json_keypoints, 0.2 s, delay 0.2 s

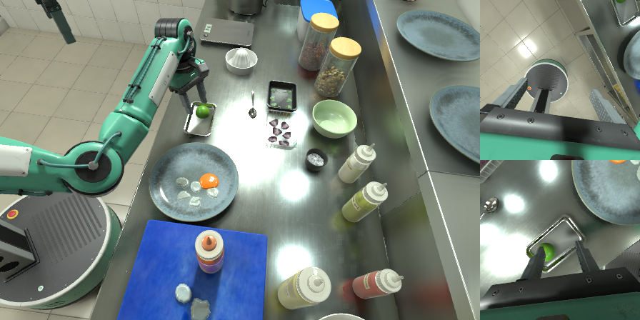R 713 -297 89, 5 -26 -96, -97 -26 1, 53. L 493 -91 304, 0 0 -100, 0 -100 0, 110. Camera 435 -794 672, 38 38 -84, 78 -62 7
{"right": {"points": [706.7, -266.0, 205.3, 748.5, -287.4, 88.9, 677.8, -306.3, 90.0]}, "left": {"points": [493.3, -91.1, 424.2, 493.1, -155.9, 304.1, 493.1, -25.9, 304.3]}}

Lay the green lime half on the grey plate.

{"right": {"points": [734.4, -236.8, 184.0, 775.4, -256.5, 67.1, 704.3, -274.0, 68.0]}, "left": {"points": [493.2, -91.0, 424.3, 493.1, -156.0, 304.3, 493.1, -26.0, 304.3]}}
